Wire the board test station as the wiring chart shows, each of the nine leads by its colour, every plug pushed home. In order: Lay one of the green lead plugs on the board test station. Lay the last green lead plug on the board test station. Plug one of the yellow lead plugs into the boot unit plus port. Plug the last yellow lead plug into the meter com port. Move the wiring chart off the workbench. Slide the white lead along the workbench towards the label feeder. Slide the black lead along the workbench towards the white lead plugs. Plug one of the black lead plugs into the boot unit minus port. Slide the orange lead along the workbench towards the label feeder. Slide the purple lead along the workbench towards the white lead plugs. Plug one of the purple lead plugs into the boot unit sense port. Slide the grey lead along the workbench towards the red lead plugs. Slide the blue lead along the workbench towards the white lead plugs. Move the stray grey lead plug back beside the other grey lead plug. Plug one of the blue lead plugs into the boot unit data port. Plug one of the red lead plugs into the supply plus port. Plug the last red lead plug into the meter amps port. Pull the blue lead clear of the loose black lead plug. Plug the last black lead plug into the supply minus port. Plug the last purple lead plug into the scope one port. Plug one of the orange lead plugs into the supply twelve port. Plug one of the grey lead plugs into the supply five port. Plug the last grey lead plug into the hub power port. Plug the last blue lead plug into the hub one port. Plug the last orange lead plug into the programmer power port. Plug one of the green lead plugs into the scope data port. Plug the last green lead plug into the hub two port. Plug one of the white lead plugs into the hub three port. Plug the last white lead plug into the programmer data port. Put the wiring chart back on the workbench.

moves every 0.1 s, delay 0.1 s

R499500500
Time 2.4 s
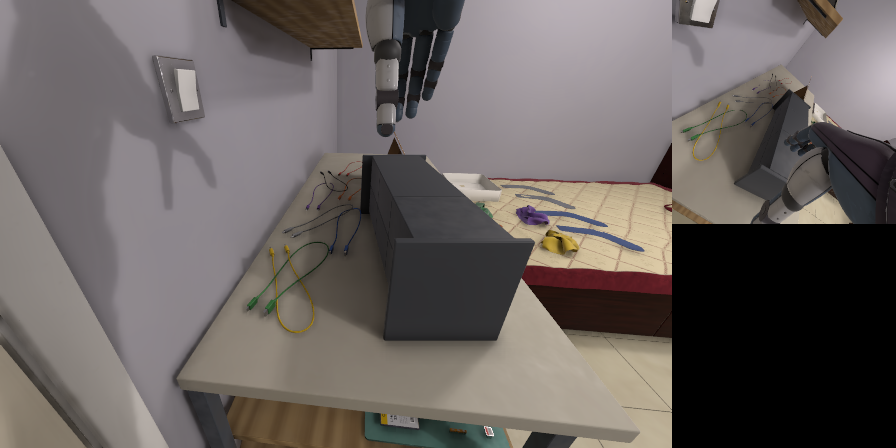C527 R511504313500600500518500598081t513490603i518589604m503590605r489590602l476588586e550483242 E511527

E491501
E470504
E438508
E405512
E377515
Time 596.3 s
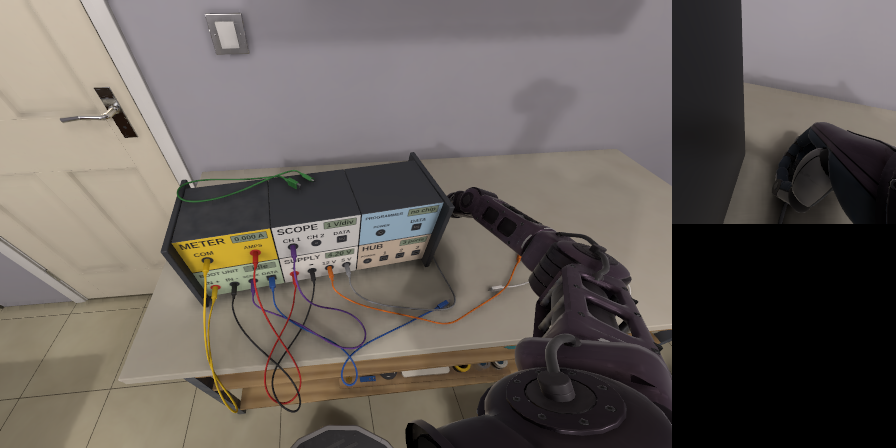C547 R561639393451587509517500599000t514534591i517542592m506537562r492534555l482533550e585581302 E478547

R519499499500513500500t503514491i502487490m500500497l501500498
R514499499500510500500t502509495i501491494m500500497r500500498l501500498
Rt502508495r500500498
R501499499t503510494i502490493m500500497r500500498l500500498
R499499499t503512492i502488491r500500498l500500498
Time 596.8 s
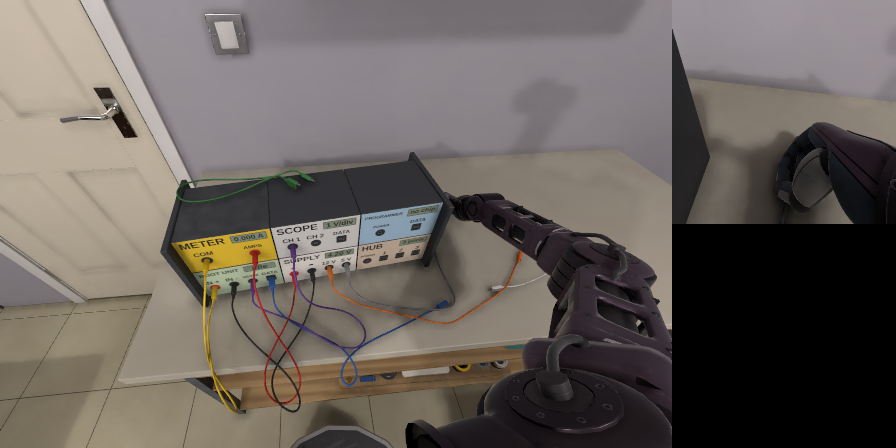C547 R569639393453586517534500594000t514534590i517541591m506537557r492534552l483533547e588579300 E478547

Rt503514491i503487490m500500497r500500498l500500498
Rt503515490i503486488
R497498499t503510494i502492493m499500500l501500500
R496495499t501498499i499506499m500500502r500500503l500500502
R497491499t501488501i498516500m500499506l500499503
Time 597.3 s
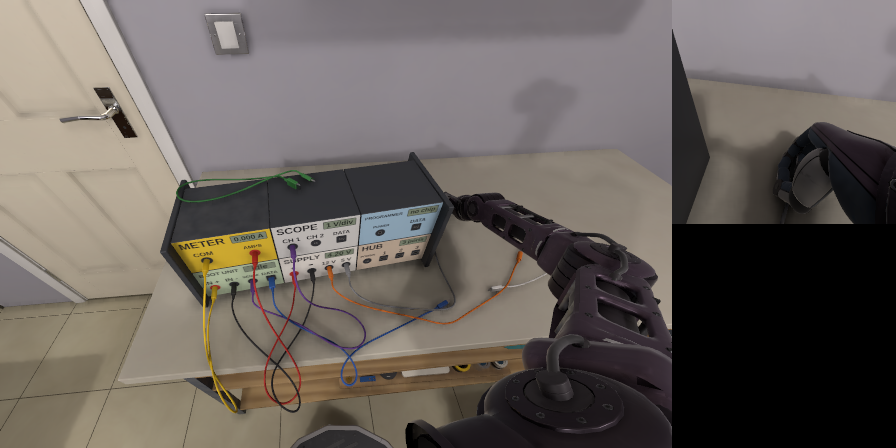C547 R568639393453587517534500594000t513534590i516541591m505537555r492533550l483533545e588579300 E478547

R498486499t501487500i498517501m500500504r500499503
R499480499t500487501i498513501m500501503r500500502
R499477499m500500503r500500502l500500501
R499483499l500500501
hold
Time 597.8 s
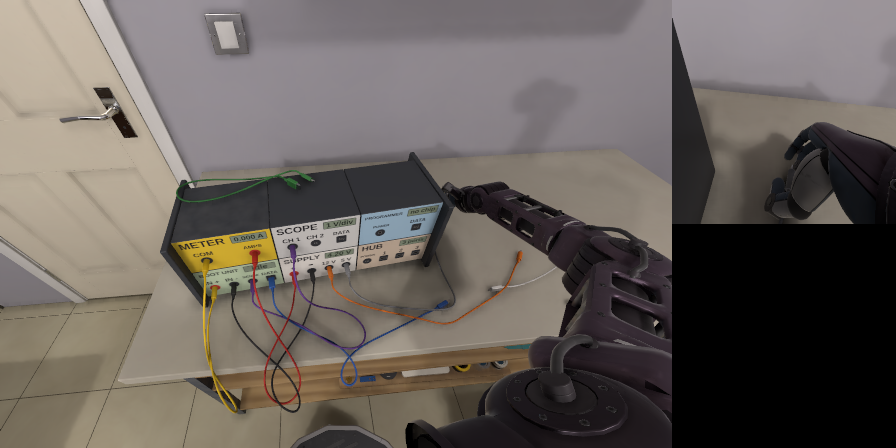C547 R568631393453586517534500594016t514519590i514559591m505537561r492533554l482532548e591575299 E478547

R499498499r500501501l500500501
hold
hold
R504492495500510501500t500502500i500499500l500501501
R508486492501519503500t500508498i501493498m500500499r500500499l500501500
R511481490503526504500t500503499i500497499m499500500r499500500l500501500
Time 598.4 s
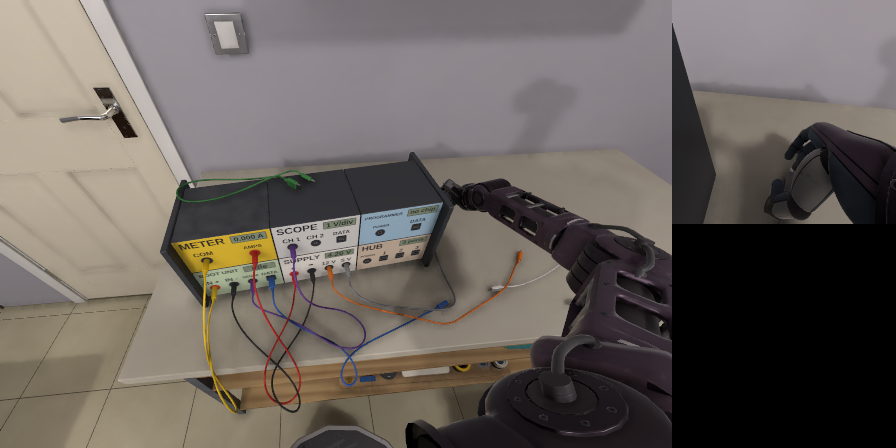C547 R569629392454586521541500591016t514520591i514559591m505536562r492534555l482533550e594572297 E478547

R511483490503528505500t501509497i502491497m500500498r500500499l501500499
R511490491504529505500t500499500i500498500m500500501r500500501l501500500
R510500492504528504500t501506498i501493498m500500499r500500499l500500499
R506514495504521503500t500497502i499504502m500500501r500500501l500500501
R502522498503513502500t500497502
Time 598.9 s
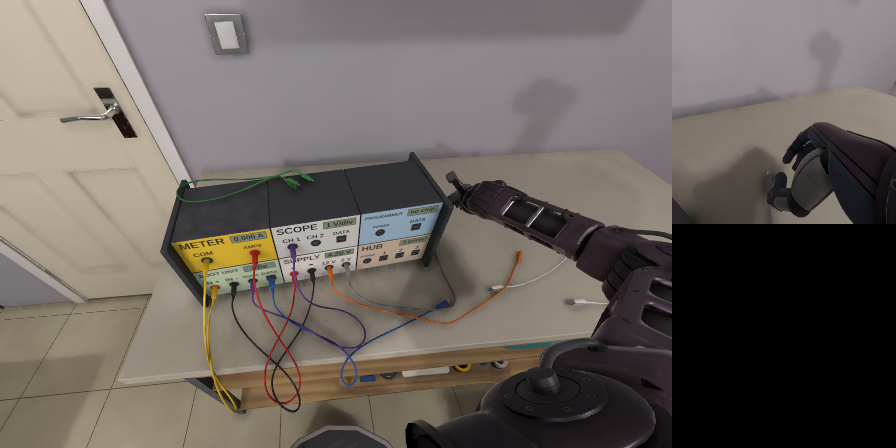C547 R575624389462582543575500566006t514526589i515552590m505536561r492534555l482533549e597570293 E478547

R500519499501506501500
hold
hold
hold
hold
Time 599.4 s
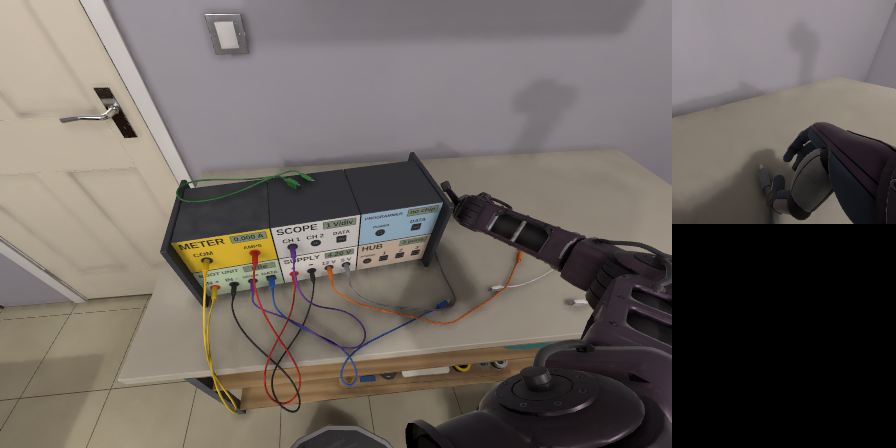C547 R576630389466580549582500557010t514523591i514556591m505536562r492534555l482533550e596575294 E478547

R493505508
R488511514500501500500
R488516513
R492516508
R497514503
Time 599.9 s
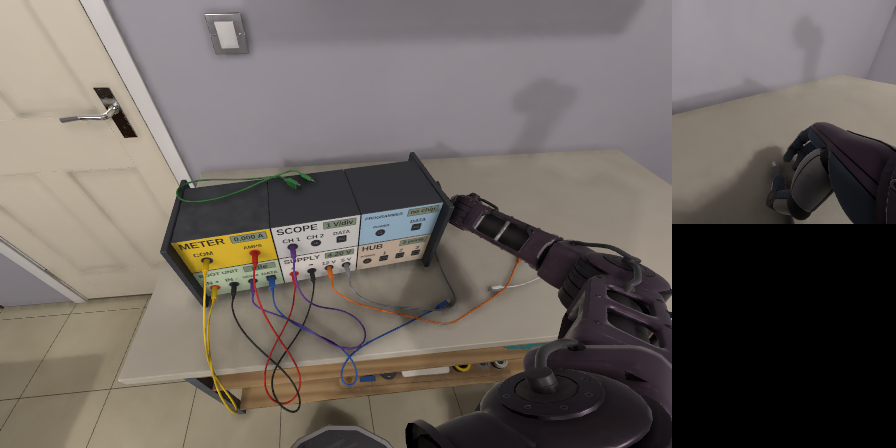C547 R572636393466580549583500556010t514523591i514556591m505536562r492534555l482533550e590582297 E478547

R499511500
R500507499
hold
R499500499
hold
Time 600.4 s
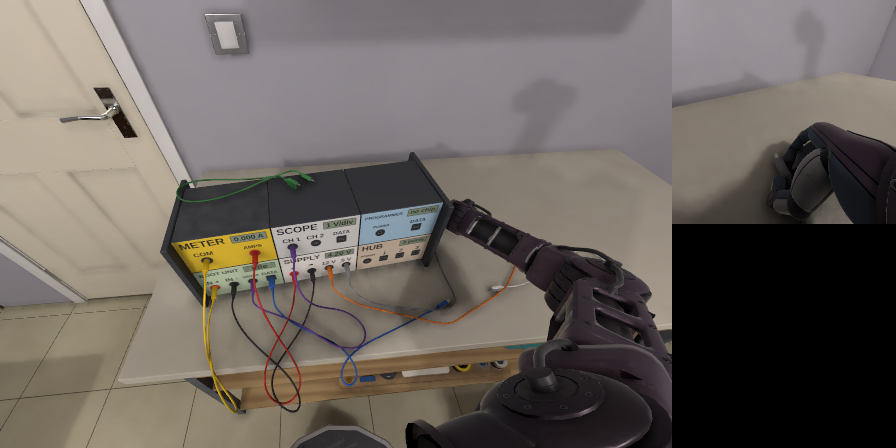C547 R572639394466580550583500556010t515523591i514556591m505536562r492534555l482533550e588584297 E478547

hold
hold
Rt500505500i500495501
hold
Ri501495500
Ri501494500
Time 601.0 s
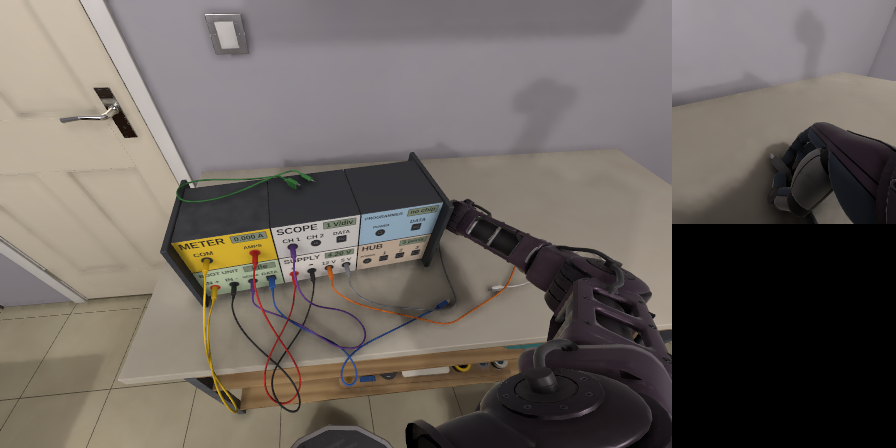C547 R572639394466580549583500556005t515527591i515552592m505536562r492534555l482533550e588584297 E478547

Ri501494500
Rt500499498i500497498
Rt501506496i501493495m500500498r500500498l500500498
Rt502513492i503489491m500500497
Rt502515493i503488492r500500497
